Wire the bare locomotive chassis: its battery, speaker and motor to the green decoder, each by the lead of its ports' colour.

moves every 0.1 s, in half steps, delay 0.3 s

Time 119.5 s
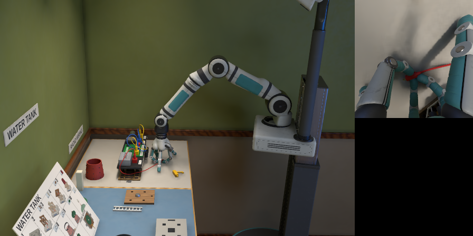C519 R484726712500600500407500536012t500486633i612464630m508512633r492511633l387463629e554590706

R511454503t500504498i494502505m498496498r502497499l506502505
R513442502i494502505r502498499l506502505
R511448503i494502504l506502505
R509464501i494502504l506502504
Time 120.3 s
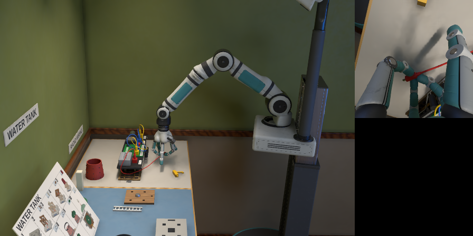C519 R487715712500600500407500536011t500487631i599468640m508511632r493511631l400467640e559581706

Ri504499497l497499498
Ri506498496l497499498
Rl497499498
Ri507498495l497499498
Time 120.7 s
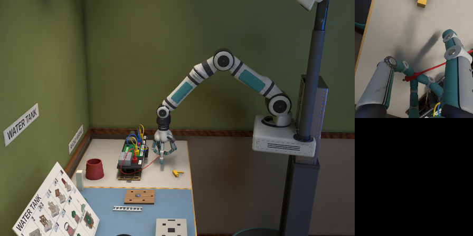C519 R487714712501600500407501536011t500487631i592470644m508511632r493511631l402469641e560581706

Ri507498495
Ri507498495l497499498
Ri507497495l497499498
Ri507498495l497499498
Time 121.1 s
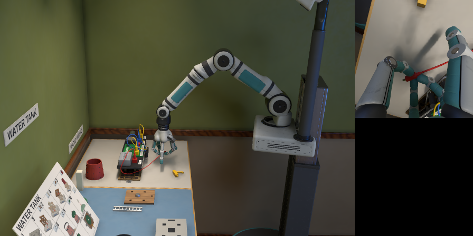C519 R487714712501600500407501536011t500487631i598468640m508511632r493511631l399467639e560581706

hold
hold
R510492497500502500500i503499497l493498494
R518486490498506501500l493498494
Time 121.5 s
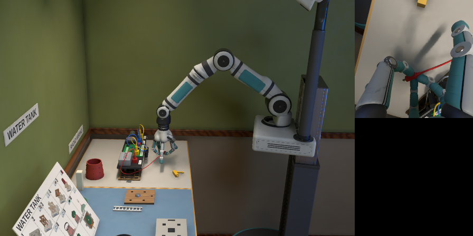C519 R487714712501600500407501536011t500487631i607465634m508511632r493511631l395466636e560581706

R530476475498508501500l494498493
R539470458498510501500l495498494
R540472430497510499500l495498495
R538476405496508499500l494498493
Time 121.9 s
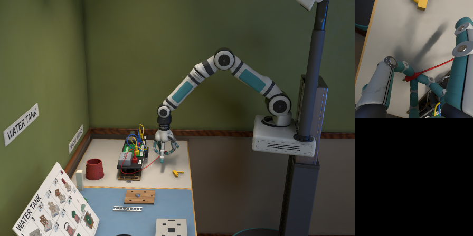C519 R488713711501600499407501538011t500487631i611464631m508511632r493511631l390464632e561579705

R535480394496508499500
R533482390496508501500
R533484390496506501500
R533482390494506502500
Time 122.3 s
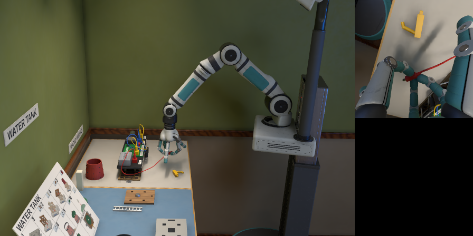C519 R496708697500600497410502544011t500487631i611464630m508511632r493511631l386463628e567572699

R535472394493508504500
R539460401494512506500
R547438417490516508500
R549418438489522510500
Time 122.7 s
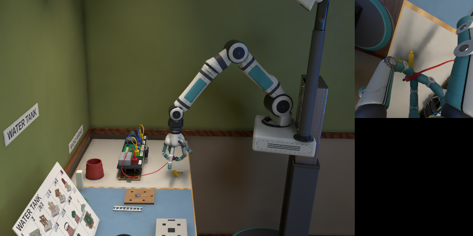C519 R503705673499600495413502549011t500487631i611464630m508511632r493511631l386463628e572567688

R548402467487526513500
R549394488485528513500
R546392504483528514500
R543396509484528516500
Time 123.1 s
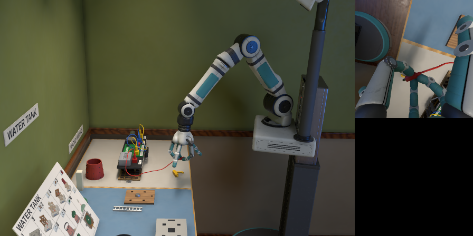C519 R511693655492599490419500559011t500487631i611464630m508511632r493511631l386463628e585558684

R537410511486524515500
R532426508487518513500
R521450506492512507500
R512470504495506504500
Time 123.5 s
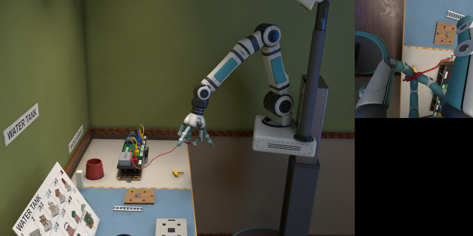C519 R520670654478596482433499575011t500487631i611464630m508511632r493511631l386463628e610547692

R505486503
R501494504498502501500
R501498502
R501498502500500500500
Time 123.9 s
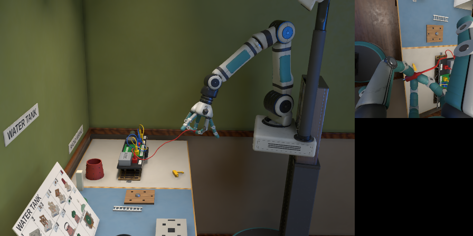C519 R525659654470593478441500581011t500487631i611464630m508511632r493511631l386463628e624544697

R501498504
R500500513500502500500
R498504526497504499500
R493508549494508496500
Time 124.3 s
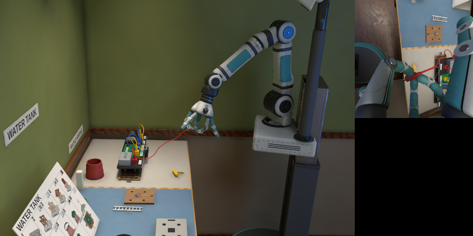C519 R525658655469593478442500581011t500487631i611464630m508511632r493511631l386463628e625544697

R488514573489512493500
R484518598485516494500
R482522613484518495500
R483524621482522497500
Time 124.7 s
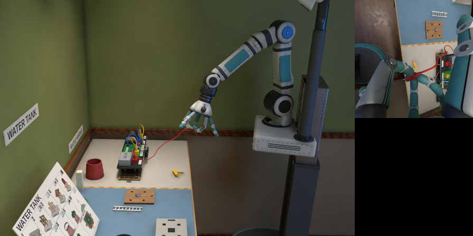C519 R524659662471593477445504584011t500487631i611464630m508511632r493511631l386463628e625544697

R481524622481522500500
R479526621480522504500
R469528618482520510500
R457532611482518514500
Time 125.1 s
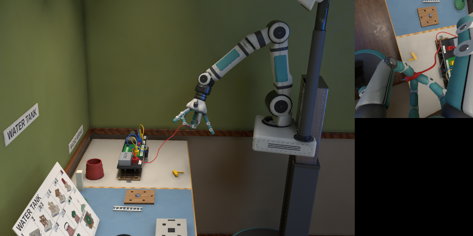C519 R520664685469590469458517589011t500487631i611464630m508511632r493511631l386463628e620545699

R443534603483514520500
R428538587487508525500
R414540570491504530500
R402542547496498533500
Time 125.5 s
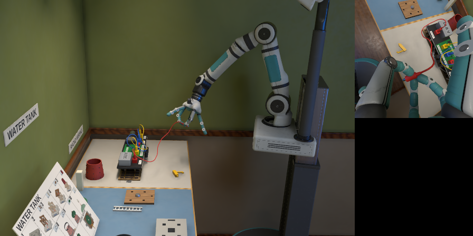C519 R511671709458582460469528591011t500487631i611464630m508511632r493511631l386463628e608547707

R392542531499496534500
R388540518503494535500
R390538511505494534500
R396536505508496531500
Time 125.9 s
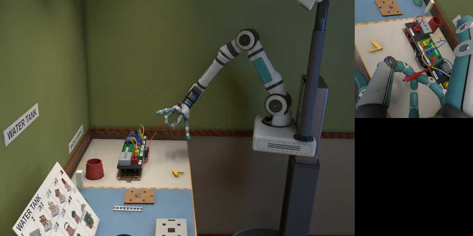C519 R491679723442568456464526589011t500487631i611464630m508511632r493511631l386463628e590557720

R406534502508498525500
R417530498506498517500
R429526496504498511500
R439522495
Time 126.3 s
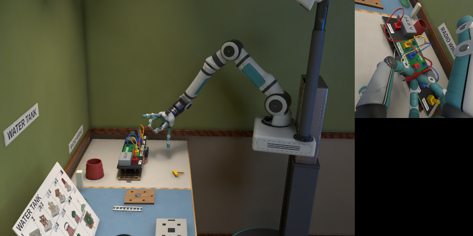C519 R468688726429556456456514589011t500487631i611464630m508511632r493511631l386463628e573572726

R448520494
R460516494
R473510496
R489504497
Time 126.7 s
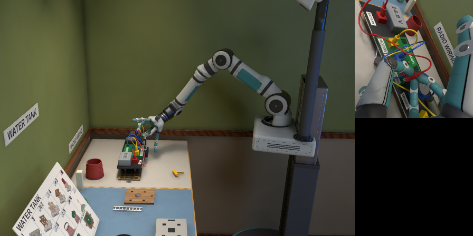C519 R453694726426552457455510589011t500487631i611464630m508511632r493511631l386463628e563584728

R497500499501502502500
hold
hold
R502498493498500501500
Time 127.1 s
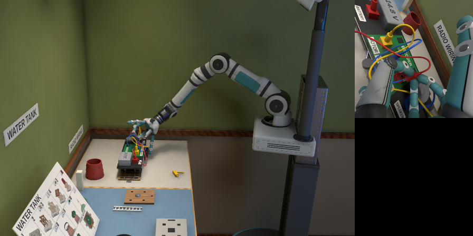C519 R448696726426552457455509589011t500487631i611464630m508511632r493511631l386463628e559589727

R502502487
R503506489498504501500
R503510497500508500500
R504508505500510500500
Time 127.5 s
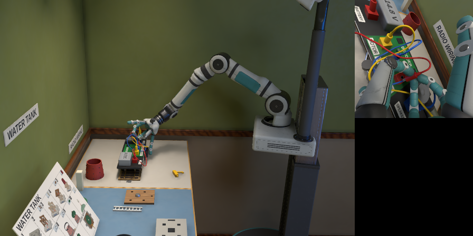C519 R448696725425551457455509589011t500487631i611464630m508511632r493511631l386463628e559589727

R505504509500512500500
R506502513500514500500
R506498517500514500500
R506498519500514500500
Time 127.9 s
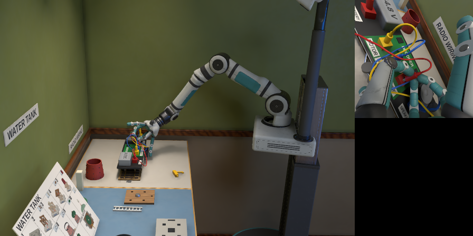C519 R448699724423551461461510591011t500487631i611464630m508511632r493511631l386463628e559589726

R506498519500514500500
R505498515500512500500
R503496510
R497494499500496500500
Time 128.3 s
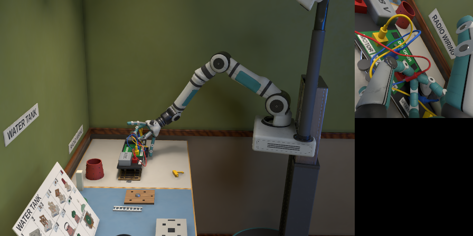C519 R449699728420551470470510595011t500487631i611464630m508511632r493511631l386463628e560587725

R492492490499486503500
R491494484499478503500
R492496482500476500500
R492498484500478500500
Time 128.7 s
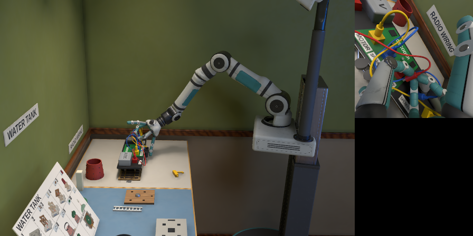C519 R448698729419551471471510595011t500487631i611464630m508511632r493511631l386463628e560587725

R496498487500484500500
R498498492500492500500l497498496
hold
R498496501
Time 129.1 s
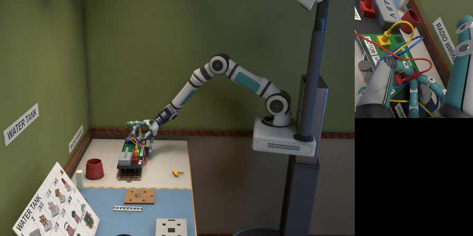C519 R447698725425551458457510590011t500487631i611464630m508511632r492510631l385463627e558590727

Rl497498496
hold
R498498501
hold
R496500499
R496500499
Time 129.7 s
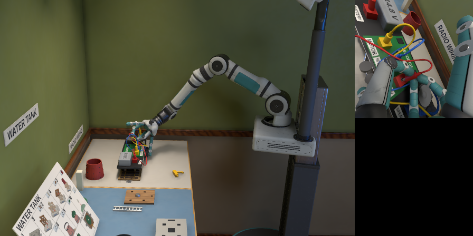C519 R447698724426551457455510589011t500487631i611464630m508511632r492510631l385462626e558591727

R496502499
R498504501
R501506502
R501506502
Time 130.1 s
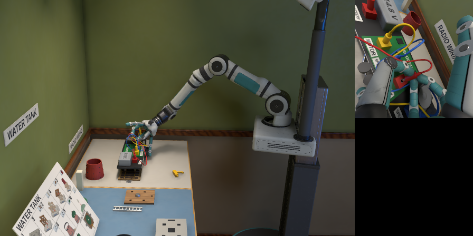C519 R446698724426551457455510589011t500487631i611464630m508511632r492510631l385461626e558591727

R501504502
R501504504
R503504503l497502498
R504502505l497503498
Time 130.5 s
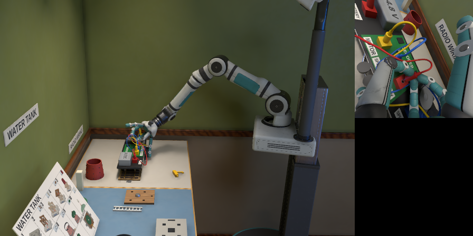C519 R446700724426551457455510589011t500487631i611464630m508511632r493510631l384461626e557592727

R508502504l497505498
R510500505500498500500l500503500
R515498506499498498500l503500503
R516498505499500496500l506499504
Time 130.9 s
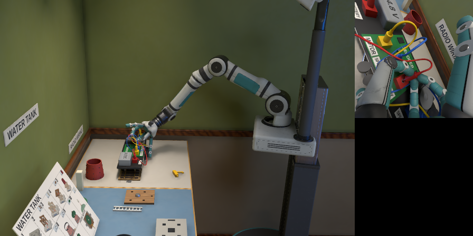C519 R446700724426551457455509589010t500487631i611464630m508511632r493510631l382463625e557592727

R516498505
R516500505499500498500l504500502
R516500505499500496500
R514500504l499499499
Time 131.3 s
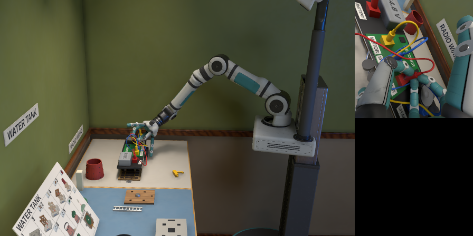C519 R448699724427553456455510588011t500487632i611464630m509511632r494511631l386464628e558591727

hold
R504502499
R499502498
R497502499
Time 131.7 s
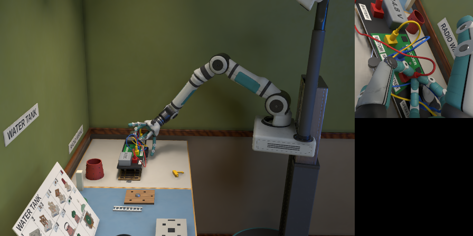C519 R450699725428554456455511588011t500487631i611464630m509511632r494512632l390465630e559590728

hold
hold
R502500499
hold
